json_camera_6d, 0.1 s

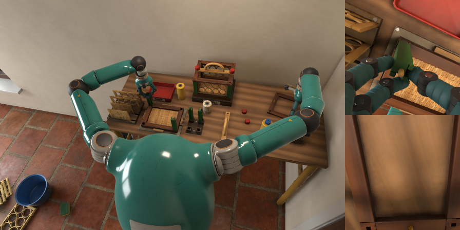R 649 -44 1246, 13 58 81, 52 -73 44, 126, tips 0 -101 126, 12 102 129, -12 102 129. L -137 -112 1303, 10 57 82, 99 -14 -2, 5, tips 0 14 145, 12 -17 147, -12 1 145. Base. Camera 1106, -13 -57 -81
{"right": {"position": [0.649, -0.044, 1.246], "rotation": [-0.846, -0.359, 0.393, 0.517, -0.734, 0.441], "gripper": 0.126, "thumb": [0.000, -0.101, 0.126], "index": [0.012, 0.102, 0.129], "middle": [-0.012, 0.102, 0.129]}, "left": {"position": [-0.137, -0.112, 1.303], "rotation": [-0.104, -0.812, 0.574, 0.989, -0.144, -0.024], "gripper": 0.005, "thumb": [0.000, 0.014, 0.145], "index": [0.012, -0.017, 0.147], "middle": [-0.012, 0.001, 0.145]}, "base": [0.000, 0.000, 0.000]}

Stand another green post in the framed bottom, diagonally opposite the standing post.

{"right": {"position": [0.649, -0.044, 1.246], "rotation": [-0.846, -0.360, 0.393, 0.517, -0.734, 0.441], "gripper": 0.126, "thumb": [0.000, -0.101, 0.126], "index": [0.012, 0.101, 0.128], "middle": [-0.012, 0.101, 0.128]}, "left": {"position": [-0.137, -0.112, 1.303], "rotation": [-0.104, -0.812, 0.574, 0.989, -0.144, -0.024], "gripper": 0.009, "thumb": [0.000, 0.017, 0.145], "index": [0.012, -0.020, 0.147], "middle": [-0.012, -0.003, 0.145]}, "base": [0.000, 0.000, 0.000]}
